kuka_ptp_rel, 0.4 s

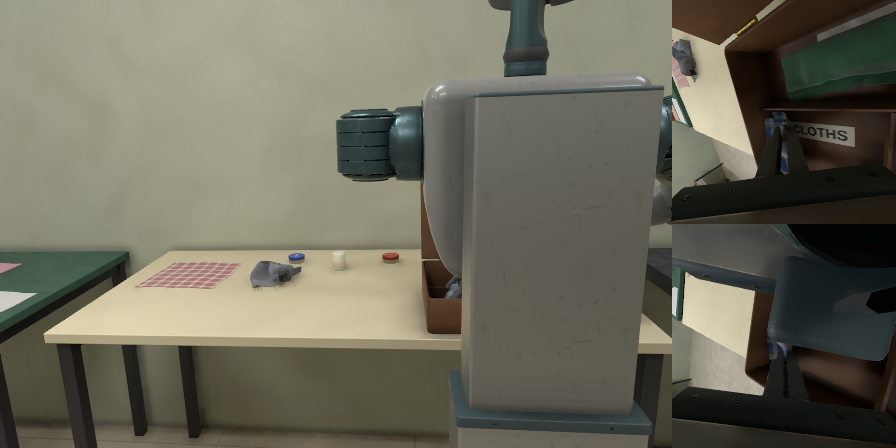R joints 65 31 -99 130 -135 52 -74, 400 58 66, 7 62 -78, 3 -79 -62, 4. L joints 88 -2 -119 91 -86 99 94, 490 58 66, -7 62 -78, -2 -79 -62, 10. Torso joints 753. Base. Camera -782 184 535, 97 13 -23, 13 -99 -4

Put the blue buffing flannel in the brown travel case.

R: PTP_REL {A1 -0.85, A2 3.83, A3 -1.10, A4 0.13, A5 -0.06, A6 -2.63, A7 -2.88}
R: GRIP(3.7)
L: PTP_REL {A1 -1.78, A2 -3.37, A3 0.02, A4 -4.52, A5 -0.03, A6 0.20, A7 -0.71}
L: GRIP(7.0)
